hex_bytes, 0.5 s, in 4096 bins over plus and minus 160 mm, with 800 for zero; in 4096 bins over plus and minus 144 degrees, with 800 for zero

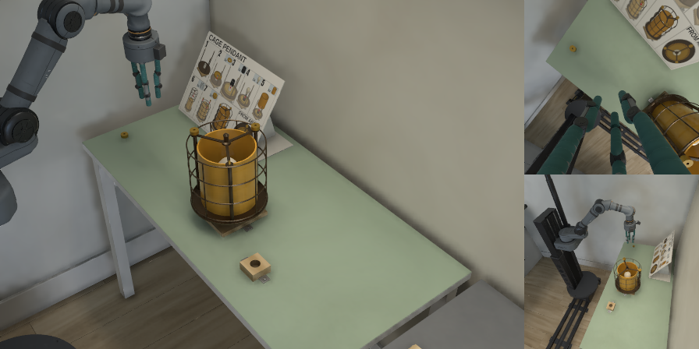R -341 1067 1686, 1 100 0, 85 -1 53, 40. Base. Camera 1333, 0 63 78, 100 1 0

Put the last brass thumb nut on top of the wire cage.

C3079BAD88038015B9AFB800800800
